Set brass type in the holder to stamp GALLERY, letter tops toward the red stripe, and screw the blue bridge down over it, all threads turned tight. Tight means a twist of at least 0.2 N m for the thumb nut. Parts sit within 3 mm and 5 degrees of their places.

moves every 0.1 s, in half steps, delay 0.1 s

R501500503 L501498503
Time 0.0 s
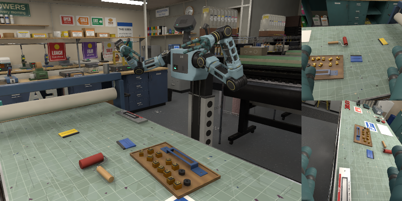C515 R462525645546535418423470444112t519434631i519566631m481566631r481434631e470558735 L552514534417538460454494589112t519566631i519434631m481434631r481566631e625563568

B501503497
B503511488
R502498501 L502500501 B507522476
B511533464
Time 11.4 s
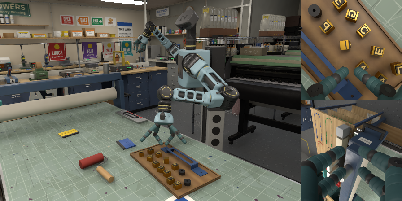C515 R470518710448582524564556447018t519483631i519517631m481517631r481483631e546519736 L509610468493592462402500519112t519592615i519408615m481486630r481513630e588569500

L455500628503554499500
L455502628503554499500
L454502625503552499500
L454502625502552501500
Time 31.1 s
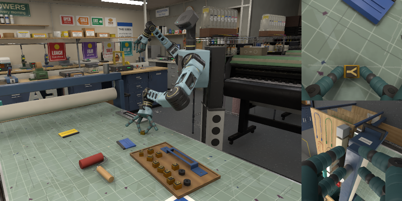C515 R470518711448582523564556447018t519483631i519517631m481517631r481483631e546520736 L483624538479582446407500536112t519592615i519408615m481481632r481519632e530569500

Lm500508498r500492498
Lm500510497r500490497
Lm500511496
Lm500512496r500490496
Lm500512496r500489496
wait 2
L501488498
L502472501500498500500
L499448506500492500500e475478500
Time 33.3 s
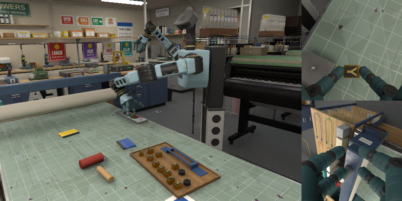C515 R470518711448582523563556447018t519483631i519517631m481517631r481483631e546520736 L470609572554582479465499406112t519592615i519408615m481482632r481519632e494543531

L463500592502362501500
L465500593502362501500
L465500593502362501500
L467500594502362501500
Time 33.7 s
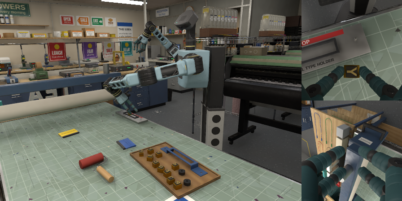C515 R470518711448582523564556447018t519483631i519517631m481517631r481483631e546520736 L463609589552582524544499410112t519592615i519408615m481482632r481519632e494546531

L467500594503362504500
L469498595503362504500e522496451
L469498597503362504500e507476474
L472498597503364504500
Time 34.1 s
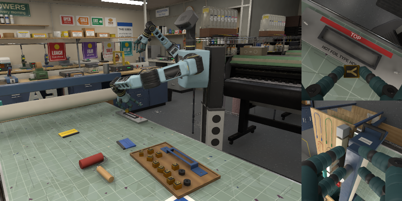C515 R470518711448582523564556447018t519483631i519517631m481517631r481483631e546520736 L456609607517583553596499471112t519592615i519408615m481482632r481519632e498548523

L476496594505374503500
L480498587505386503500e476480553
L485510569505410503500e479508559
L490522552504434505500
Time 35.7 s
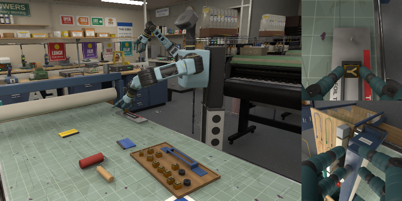C515 R470518711448582523564556447018t519483631i519517631m481517631r481483631e546520736 L449617628462580546578500563112t519592615i519408615m481482632r481519632e494548533

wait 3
L501498498498500499500
L501500498496500498500
L500506500
L500514500
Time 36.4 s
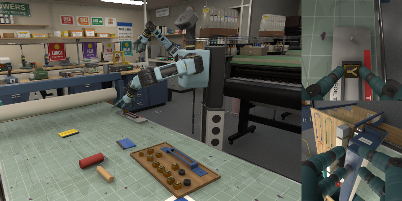C515 R470518711448582523564556447018t519483631i519517631m481517631r481483631e546520736 L449617628463581546578501563112t519592615i519408615m481482632r481519632e494548534

L500514500498500499500
L500510500
hold
L500500500
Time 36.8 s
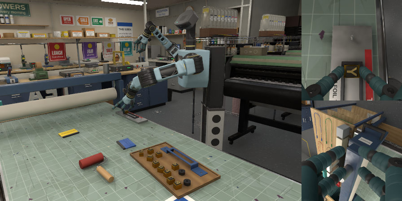C515 R470518711448582523564556447018t519483631i519517631m481517631r481483631e546520736 L449619628463582545578501563112t519592615i519408615m481482632r481519632e494549535

hold
hold
hold
Lm500493500r500508500
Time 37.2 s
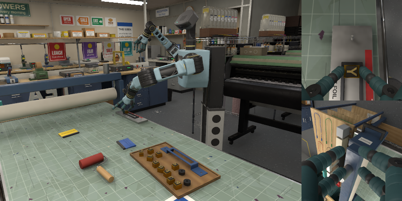C515 R470518711448582523564556447018t519483631i519517631m481517631r481483631e546520736 L448620628463582544578501563112t519592615i519408615m481482632r481519632e494549536

hold
hold
Lm500495500
Lm500499500r500500499
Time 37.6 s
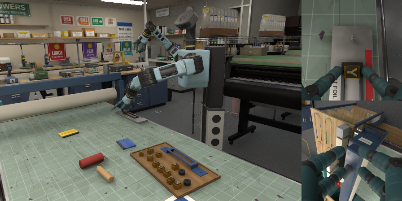C515 R470518711448582523564556447018t519483631i519517631m481517631r481483631e546520736 L448619628463582544578501563112t519592615i519408615m481476632r481525632e494549536

Lr500498500
hold
Lr500499500
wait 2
L504484497
L503468495500502500500e498478492
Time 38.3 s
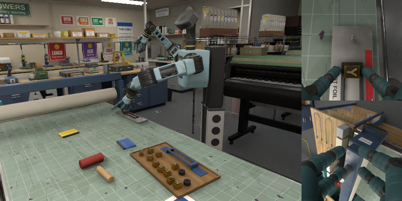C515 R470518711448582523564556447018t519483631i519517631m481517631r481483631e546520736 L448619628463582544578501563112t519592615i519408615m481475632r481524631e494549536

L508450481500508500500e500464475
L513444464501516498500e507456454
L524456431501530498500
L532474404501544498500
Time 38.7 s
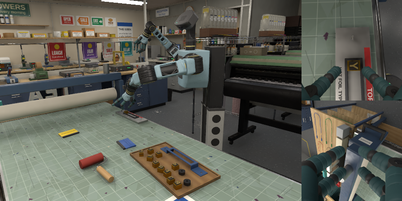C515 R470518711448582523564556447018t519483631i519517631m481517631r481483631e546520736 L450612625466582546581501558112t519592615i519408615m481475632r481524631e494544532

L539492380500554500500
L539498371500558500500
L541500367500560500500
L543500368501562498500
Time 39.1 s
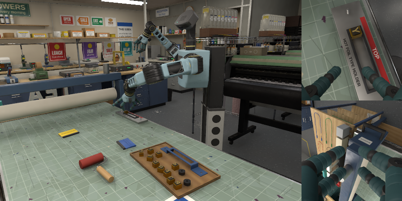C515 R470518710448582523564556447018t519483631i519517631m481517631r481483631e546520736 L456610605481582554595501531112t519592615i519408615m481475632r481524631e502541514

L543500371501562498500
L543500371501562498500e558504445
L544500369499562497500
L543500368499562497500
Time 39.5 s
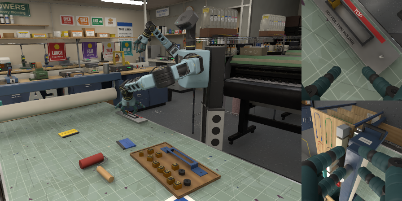C515 R470518710448582523564556447018t519483631i519517631m481517631r481483631e546520736 L463610583502582558600501495112t519592615i519408615m481475632r481524631e514543501

L543500368499562497500
L542500370499560497500
L543500371498560499500
L543500371498562499500
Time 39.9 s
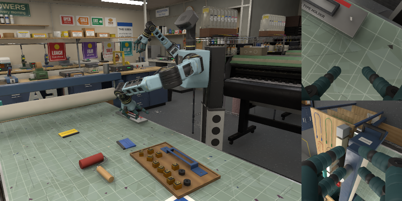C515 R470518710448582523564556447018t519483631i519517631m481517631r481483631e546520736 L470609561522582553592501461112t519592615i519408615m481475632r481524631e521543495

L544502369498562499500e517492489
L544502369499562497500e514490492
L543500371498562499500
L543500371498562499500
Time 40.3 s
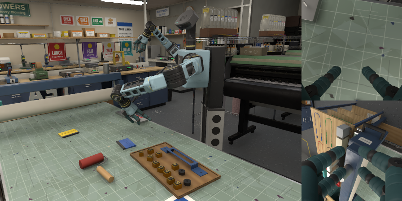C515 R470518710448582523564556447018t519483631i519517631m481517631r481483631e546520736 L478610538539582542572501431112t519592615i519408615m481475632r481524631e526541492

L543500371498562499500
L545500372496560498500
L545500372496560498500
L545500372496562498500
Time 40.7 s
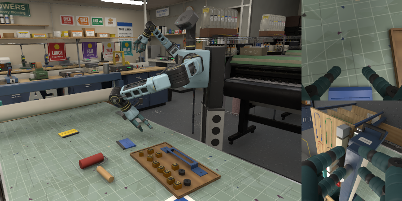C515 R470518710448582523564556447018t519483631i519517631m481517631r481483631e546520736 L485610516551582526544501410112t519592615i519408615m481475632r481524631e529541491

L546500370498562499500
L546500370496562498500
L548500371496560498500
L547500373496562498500
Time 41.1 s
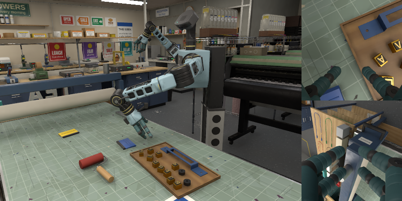C515 R470518710448582523564556447018t519483631i519517631m481517631r481483631e546520736 L492610494556582506509501400112t519592615i519408615m481475632r481524631e533540488

L547498373498562499500
L547498373498562499500
L547498373498562499500
L547500373497562501500
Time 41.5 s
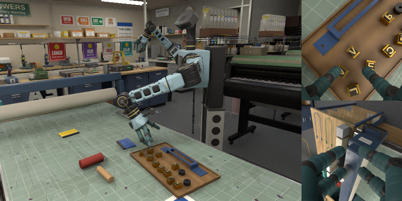C515 R470518710448582523564556447018t519483631i519517631m481517631r481483631e546520736 L500610472555582486474501403112t519592615i519408615m481475632r481524631e541539486

L548498371497562501500
L548498371496562500500
L548498371496562500500
L548498371497560501500
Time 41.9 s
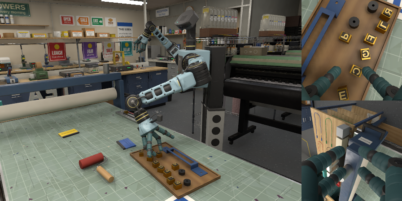C515 R470518710448582523564556447018t519483631i519517631m481517631r481483631e546520736 L507610449546582467441501419112t519592615i519408615m481475632r481524631e550538484

Re500498500 L546498375497558501500e560496499
L546502384497556501500
L537516408497546501500
L528528433498534499500
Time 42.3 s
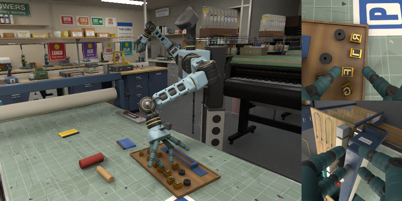C515 R470518710448582523564556447018t519483631i519517631m481517631r481483631e546519736 L514610428532582454418500443112t519592615i519408615m481475632r481524631e560537483

L516524463
L507514483
L502504496497502501500
hold
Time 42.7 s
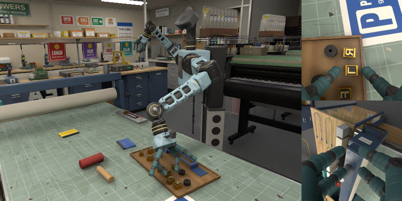C515 R470518710448582523564556447018t519483631i519517631m481517631r481483631e546519736 L516614421528582450412501452112t519592615i519408615m481475632r481524631e562537483

hold
L502504501
L501514503
L501526503
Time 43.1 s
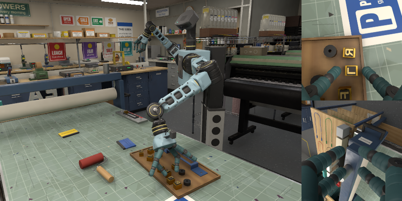C515 R470518710448582523564556447018t519483631i519517631m481517631r481483631e546519736 L516614421527582449412500452112t519592615i519408615m481475632r481524631e562537483

L501536503
L504534502
L502526501
L502514501
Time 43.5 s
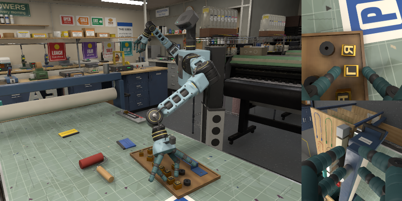C515 R470518710448582523564556447018t519483631i519517631m481517631r481483631e546519736 L516620422528582449412500452112t519592615i519408615m481475632r481524631e559538483

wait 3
L502498501
hold
L504498502
L503498504
hold
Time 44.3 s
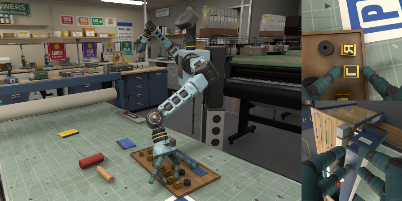C515 R470518710448582523564556447018t519483631i519517631m481517631r481483631e546519736 L516622421527582449412500452112t519592615i519408615m481475632r481524631e558538483

hold
hold
Lm500508500r500492500
hold
hold
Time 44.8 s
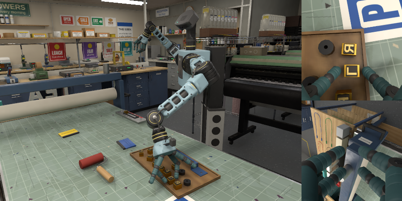C515 R470518710448582523564556447018t519483631i519517631m481517631r481483631e546519736 L516622422527582449412500452112t519592615i519408615m481476632r481523631e558538483

hold
Lm500506498r500494499
L502498501m500508497r500492498
Lm500509497r500490497
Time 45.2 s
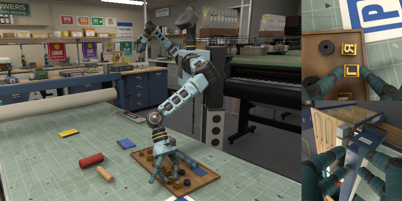C515 R470518710448582523564556447018t519483631i519517631m481517631r481483631e546519736 L516622422527582449412500452112t519592615i519408615m481481632r481519632e558538483

Lm500510497
Lm500512496r500490496
Lr500489496
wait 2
L502486501
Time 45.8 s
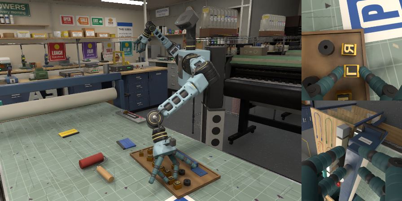C515 R470518710448582524564556447018t519483631i519517631m481517631r481483631e546519736 L516622422527582449412500452112t519592615i519408615m481481632r481518632e558538483

L501470503
L500448509500496500500
L496434523500490500500
L487438552500474500500
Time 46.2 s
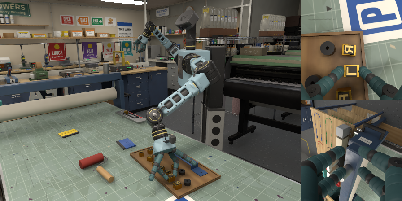C515 R470518710448582524564556447018t519483631i519517631m481517631r481483631e546519736 L516618422528582450412500452112t519592615i519408615m481481632r481518632e560537483

L476452581500458500500
L468474608500444500500
L462488623500436500500
L460496631501432498500
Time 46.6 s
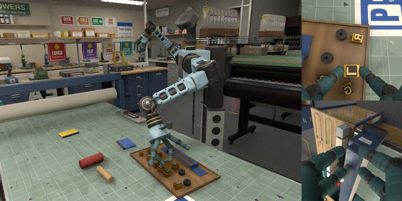C515 R470518710448582524563556447018t519483631i519517631m481517631r481483631e546519736 L513609434537582456424499435112t519592615i519408615m481481632r481518632e560537483

L461498634501432498500
L462500636503430499500
L462500636503430499500
L463500635503430499500e442504509
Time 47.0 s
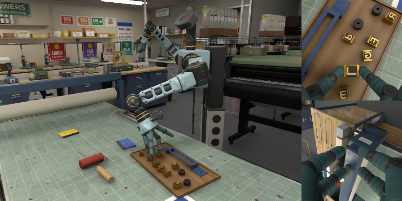C515 R470518710448582524564556447018t519483631i519517631m481517631r481483631e546519736 L506609456551582473455499411112t519592615i519408615m481481632r481518632e550538484

L463498635501430498500e446500511
L463498635500430500500
L463498635500430500500
L463498635503430499500
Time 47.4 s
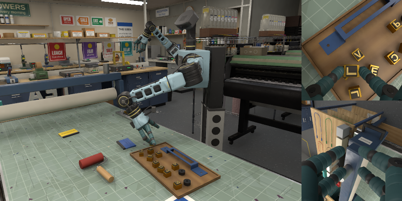C515 R470518710448582524564556447018t519483631i519517631m481517631r481483631e546519736 L500609479557582496494499400112t519592615i519408615m481481632r481518632e541538486

L465498634503430499500
L465500634503430499500
L465500634502430501500
L464500636502428501500
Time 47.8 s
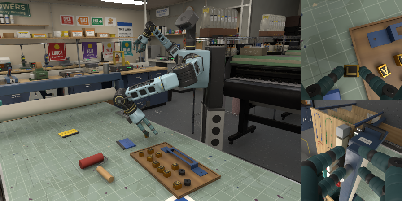C515 R470518710448582524564556447018t519483631i519517631m481517631r481483631e546519736 L493609503554582518534499406112t519592615i519408615m481481632r481518632e536539487

L464498636504428502500e492498502
L464498636504428502500
L465498634504430502500
L465498634503430499500
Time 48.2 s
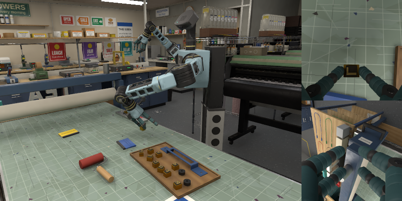C515 R470518710448582523564556447018t519483631i519517631m481517631r481483631e546519736 L487609526541583538569499427112t519592615i519408615m481481632r481518632e535539488

L467498635503430499500
L466498637503428499500
L466500637502428501500
L466498637502430501500e474500511
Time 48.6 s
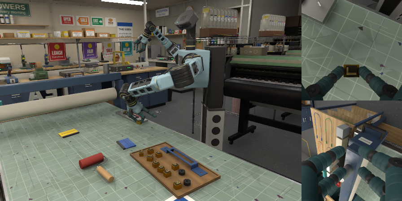C515 R470518710448582523564556447018t519483631i519517631m481517631r481483631e546519736 L480609549523583552592499460112t519592615i519408615m481481632r481518632e533540489

L466498637501430503500e460500519
L468498638503430504500e450496525
L468500638504430502500e433496539
L468498638504430502500e423498549
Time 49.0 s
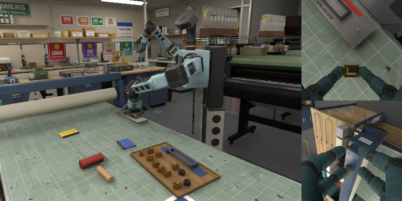C515 R470518710448582524564556447018t519483631i519517631m481517631r481483631e546519736 L473609572500583555600500500112t519592615i519408615m481481632r481518632e527540492

L468498638504430502500e411502567
L472496635504432502500
L473498629504436502500
L479510605504448502500
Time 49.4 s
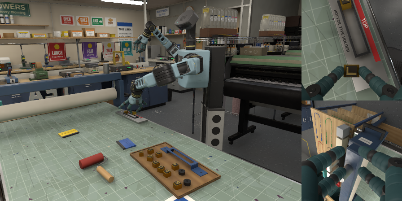C515 R470518710448582524564556447018t519483631i519517631m481517631r481483631e546519736 L467609595478583551592500540112t519592615i519408615m481481632r481518632e512541502

L484522575504462502500
L493522542
hold
hold
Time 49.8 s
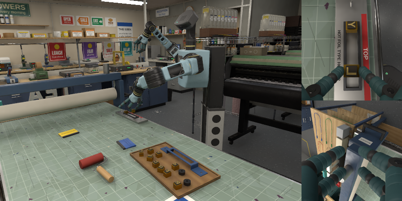C515 R470518711448582523564556447018t519483631i519517631m481517631r481483631e546519736 L463612610465582545579500562112t519592615i519408615m481481632r481518632e503546514

hold
hold
hold
hold
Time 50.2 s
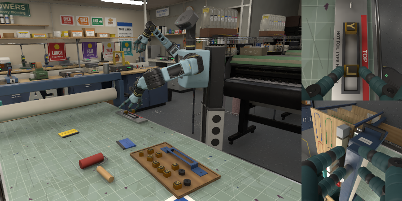C515 R470518711448582523564556447018t519483631i519517631m481517631r481483631e546519736 L463613611464582545578500562112t519592615i519408615m481481632r481518632e503547515

L502500496
hold
L500500496
L502500496
hold
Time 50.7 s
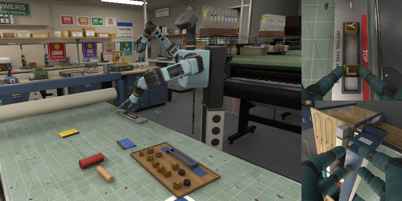C515 R470518711448582523564556447018t519483631i519517631m481517631r481483631e546519736 L463613610465582545578500562112t519592615i519408615m481481632r481518632e503547515

hold
hold
L502506496501498503500
L504514497503498504500
L504520497
